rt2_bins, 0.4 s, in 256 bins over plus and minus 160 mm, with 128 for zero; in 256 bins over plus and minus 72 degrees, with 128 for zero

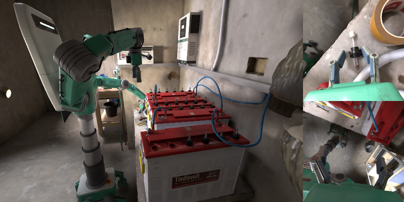R 358 -327 620, 0 0 -100, 0 -100 0, 116. L 533 562 25, -33 33 -88, 71 71 0, 44. Base. Camera 230 -1060 765, 26 90 -34, 96 -28 -1

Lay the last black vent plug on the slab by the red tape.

0 128 128 128 128 128 128 0 128 128 142 128 128 128 157 128 128 128
